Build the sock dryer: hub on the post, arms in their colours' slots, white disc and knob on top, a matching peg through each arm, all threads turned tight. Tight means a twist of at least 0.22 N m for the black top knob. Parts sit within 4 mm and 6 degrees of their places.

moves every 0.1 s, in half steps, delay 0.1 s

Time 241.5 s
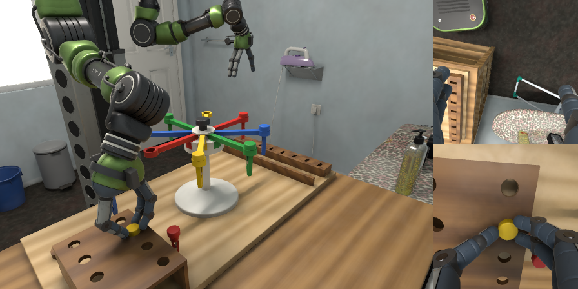C524 R457582354502600503559497580017t500484644i512518646m488518646e410503429 L525543544500600500564500577126t500575645i512426647m488426647e429504544

hold
hold
Ri500494499
hold
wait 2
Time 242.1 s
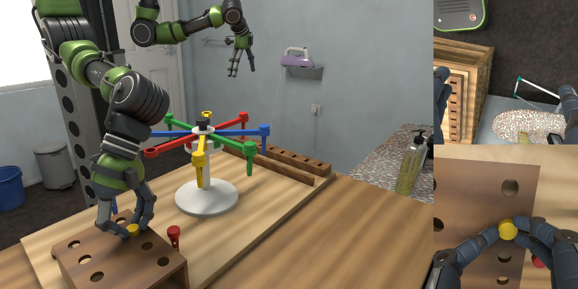C524 R457582354502600503559497580016t500484644i512517646m488517646e410503428 L525543544500600500564500577126t500575645i512426647m488426647e429504544

R498462500
R498424500
R499378502
R500350506500498500500
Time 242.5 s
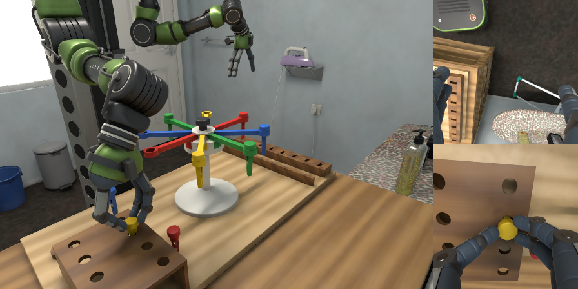C524 R457575353502600503559497580017t500484644i512517647m488517646e409504429 L525543544500600500564500577126t500575645i512426647m488426647e429504544

R505336521500494500500
R512334538500486500500
R523346566500474500500
R534362592500462500500
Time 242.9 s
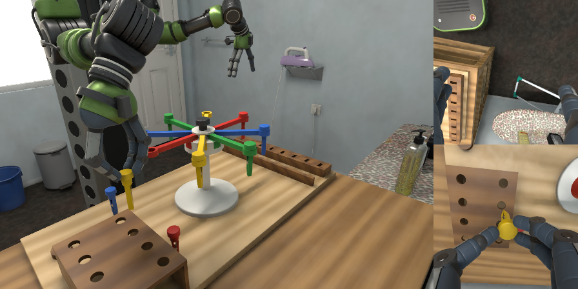C524 R458549357502600502556497583017t500484644i512517647m488517646e407504432 L525543544500600500564500577126t500575645i512426647m488426647e429504544

R545390620500452502500
R552416639500444502500
R556446655500438502500
R560466660502436501500
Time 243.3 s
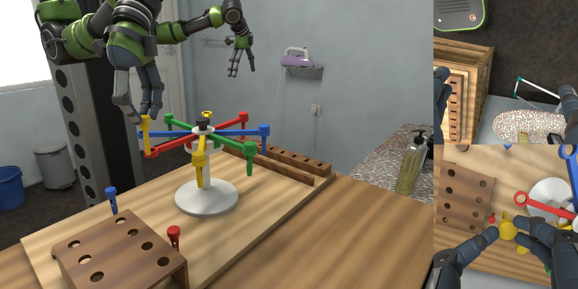C524 R465532375501600502533498595017t500484644i512517647m488517646e405505437 L525543544500600500564500577126t500575645i512426647m488426647e429504544

R561484664502434501500
R563494664502434501500
R560500662502434500500
R559502656502436500500
